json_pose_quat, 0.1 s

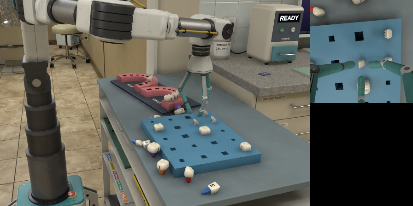R 530 -388 85, 0 0 -100, 83 -56 0, 30, tips 0 -21 200, 18 11 199, -18 11 200. Base. Camera 66 -1328 527, 29 88 -37, 95 -31 2
{"arm": {"position": [0.530, -0.388, 0.085], "rotation": [0.001, 0.884, 0.467, 0.000], "gripper": 0.030, "thumb": [0.000, -0.021, 0.200], "index": [0.018, 0.011, 0.199], "middle": [-0.018, 0.011, 0.200]}, "base": [0.000, 0.000, 0.000]}

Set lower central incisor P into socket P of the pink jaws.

{"arm": {"position": [0.530, -0.387, 0.067], "rotation": [0.000, 0.882, 0.471, 0.000]}}
